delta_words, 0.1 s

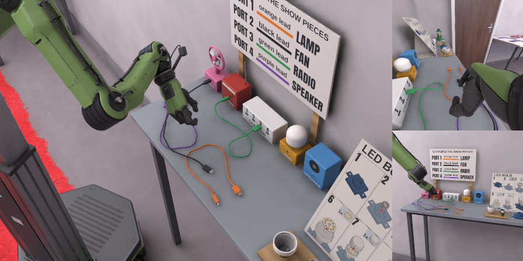R -82 1028 986, 53 85 -3, -1 -3 -100, 17, tips 17 24 106, 17 69 108, 6 43 74, -10 40 66. Base. Camera 1127, -6 74 67, 100 8 0

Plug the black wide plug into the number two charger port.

R right 0 tipaway 0 open 1t500500500i500500500m500501501r500500500 B500500445
